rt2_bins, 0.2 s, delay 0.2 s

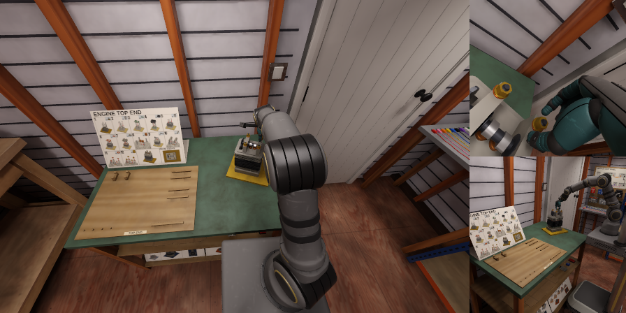R 575 -2 222, 0 -1 -100, 93 -37 0, 15, tips 13 20 104, 13 59 105, 5 36 62. Base. Camera 17 154 745, 65 -4 -76, -6 -100 0

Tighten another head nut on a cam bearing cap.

0 128 128 128 129 128 163 206 127 129 129 128 128 128 128 128 128 128 128 128
